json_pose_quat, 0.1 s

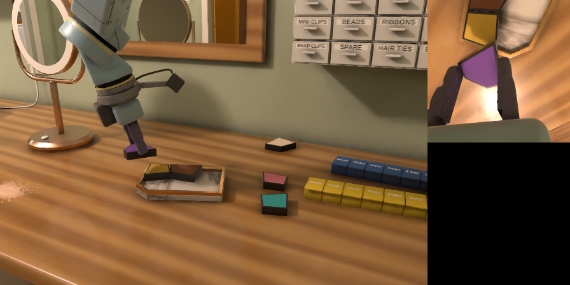R 583 47 82, 22 -16 -96, -58 -81 0, 43. Camera 100 -363 306, 82 46 -33, 48 -88 -2
{"arm": {"position": [0.583, 0.047, 0.082], "rotation": [0.042, 0.943, -0.302, 0.131], "gripper": 0.043}}

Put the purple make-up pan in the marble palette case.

{"arm": {"position": [0.584, 0.038, 0.081], "rotation": [0.028, 0.964, -0.228, 0.134], "gripper": 0.040}}
